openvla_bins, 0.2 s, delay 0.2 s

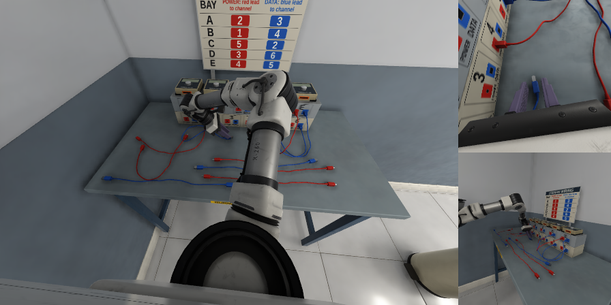R -10 -92 741, 64 44 63, 11 76 -64, 28. Base. Head 5 50. Camera 544, 0 -64 -76

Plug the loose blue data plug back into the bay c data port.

128 133 133 128 129 129 65 128 128 128 128 128
